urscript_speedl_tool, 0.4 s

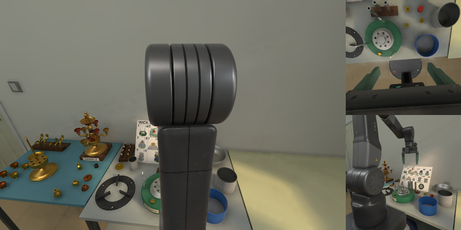R 57 460 518, 0 100 0, 100 0 -9, 110. Base. Head 5 28. Camera 1605, 0 47 88, 100 0 0

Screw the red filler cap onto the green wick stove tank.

speedl(in_tool([0.000, 0.000, 0.000, 0.00, 0.00, 0.00]), a=5)
rq_move(0)
set_base([0.062, 0.080, -0.057])
set_head([0.00, 0.00])
